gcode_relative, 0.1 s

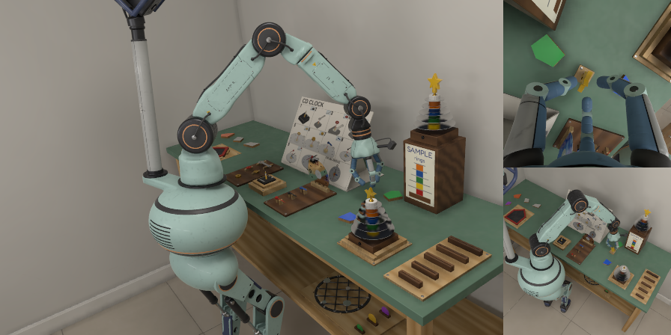R 305 -435 85, -5 -18 -98, -96 28 0, 35, tips 0 -26 147, 22 13 146, -23 13 147. Base. Camera -850 -1127 742, 62 68 -39, 68 -71 -15

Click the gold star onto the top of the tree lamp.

G4 P0
